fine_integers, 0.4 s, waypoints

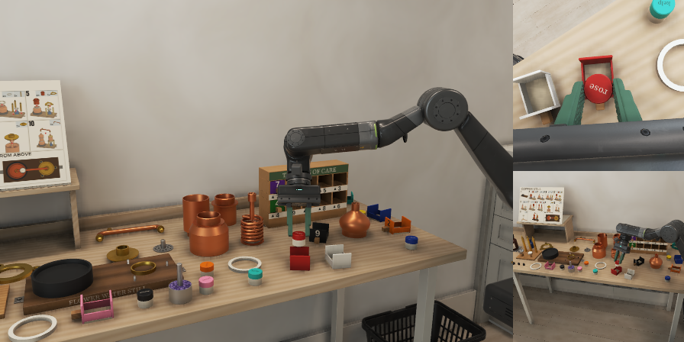R 364 595 84, -44 23 -87, 47 88 -1, 33. Base. Camera -592 1153 506, 89 -40 -23, -42 -91 0
36421,59486,8414,-6438,-25506,-1630,3265,0,0,0

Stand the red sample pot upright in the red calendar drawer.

35752,59739,7650,-6492,-25501,-1675,2774,0,19,1
